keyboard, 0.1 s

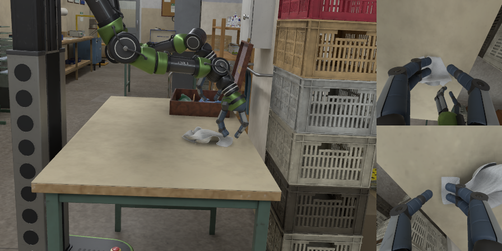R 176 385 1439, 0 100 0, -91 0 41, 25, tips 0 -22 145, 12 20 146, -12 20 146. L 102 286 1616, 0 100 0, 99 0 11, 30, tips 0 24 145, 12 -23 146, -12 -23 147. Base. Camera 1286, 1 25 97, 100 -5 0

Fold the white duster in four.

R> a1 f4 w2 x1 L> w2 x5 thumb 0 -4 -1 index 0 2 -1 middle 0 2 -1
